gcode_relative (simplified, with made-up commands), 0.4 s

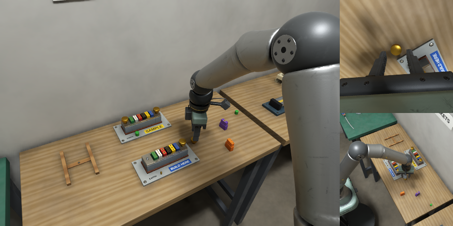R 539 -84 54, 0 0 -100, -87 49 0, 41. Camera 83 303 632, 66 -40 -64, -49 -87 3

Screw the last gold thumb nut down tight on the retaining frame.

G91 G1 X0.5 Y0.8 Z-10.1
